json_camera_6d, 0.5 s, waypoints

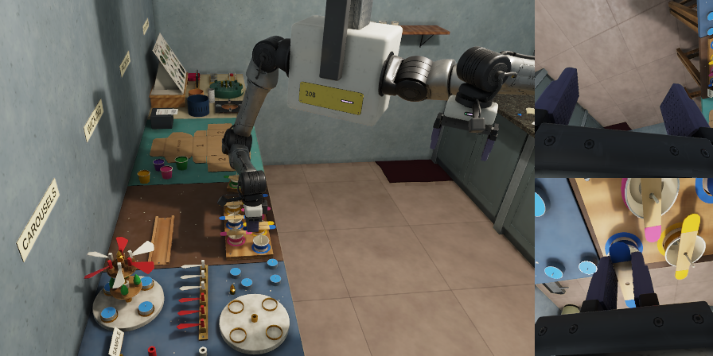R -51 161 1428, -3 85 53, -12 -53 84, 20. L 420 -69 925, -3 85 53, -88 -27 39, 94. Base. Camera 1000, 3 -85 -53
{"right": {"position": [-0.051, 0.161, 1.428], "rotation": [-0.992, 0.043, -0.120, -0.125, -0.526, 0.841], "gripper": 0.020}, "left": {"position": [0.420, -0.069, 0.925], "rotation": [-0.470, 0.453, -0.757, -0.882, -0.267, 0.387], "gripper": 0.094}, "base": [0.000, 0.000, 0.000]}

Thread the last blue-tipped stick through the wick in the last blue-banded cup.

{"right": {"position": [-0.044, 0.174, 1.432], "rotation": [-0.992, 0.045, -0.120, -0.125, -0.525, 0.842], "gripper": 0.016}, "left": {"position": [0.420, -0.068, 0.925], "rotation": [-0.470, 0.453, -0.758, -0.882, -0.269, 0.386], "gripper": 0.094}, "base": [0.000, 0.000, 0.000]}
